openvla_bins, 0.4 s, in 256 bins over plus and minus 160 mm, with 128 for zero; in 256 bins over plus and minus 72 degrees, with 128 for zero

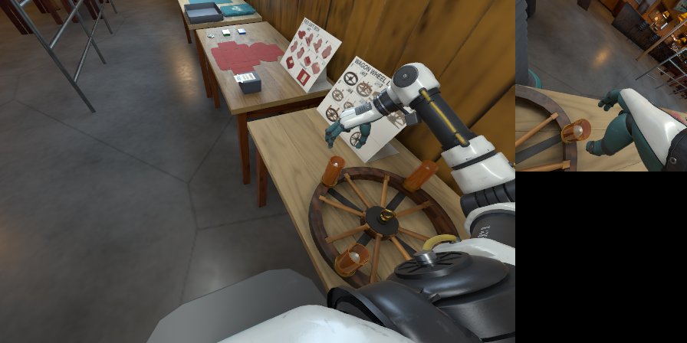R 271 -86 654, 1 62 79, -99 -10 9, 70, tips 15 4 125, 24 89 126, 6 89 125, -10 40 66, -21 39 60. Base. Camera 1503, 0 -62 -78

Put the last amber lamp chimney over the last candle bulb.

128 117 115 128 128 128 186 128 128 128 128 128 128 128 128 128 128 128 128 128 128 128 128 128 128
